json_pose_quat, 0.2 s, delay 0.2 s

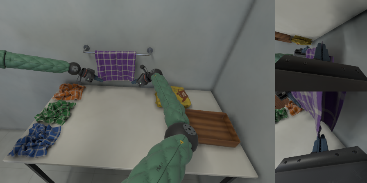R 1004 110 129, -1 83 -56, 100 6 6, 2. L 904 332 130, 56 -57 -60, 73 68 4, 2. Base. Camera 264 -315 745, 68 36 -64, 48 -88 2
{"right": {"position": [1.004, 0.110, 0.129], "rotation": [0.322, -0.596, -0.651, -0.341], "gripper": 0.002}, "left": {"position": [0.904, 0.332, 0.130], "rotation": [0.417, 0.365, 0.816, -0.164], "gripper": 0.002}, "base": [0.000, 0.000, 0.000]}

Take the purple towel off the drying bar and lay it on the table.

{"right": {"position": [0.956, 0.084, 0.151], "rotation": [0.324, -0.594, -0.671, -0.302], "gripper": 0.000}, "left": {"position": [0.851, 0.308, 0.152], "rotation": [0.390, 0.378, 0.820, -0.180], "gripper": 0.000}}
